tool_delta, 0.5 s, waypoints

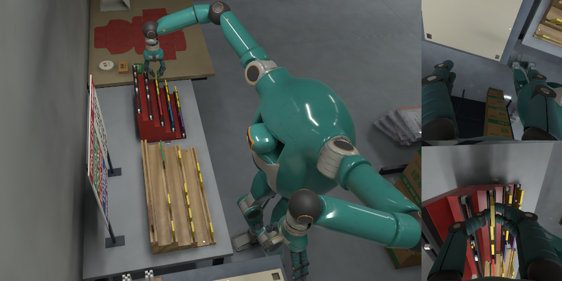R -218 1129 1387, 1 100 0, 98 -1 21, 0, tips 0 -8 145, 12 10 146, -12 10 146. L 229 928 420, 0 100 0, -43 0 91, 126, tips 0 75 145, 12 -74 147, -12 -74 147. Base. Camera 2083, 3 76 65, 100 -4 0

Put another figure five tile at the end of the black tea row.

R500498513500500500499t500516492i500489495m500488494 L500500500 B500500500
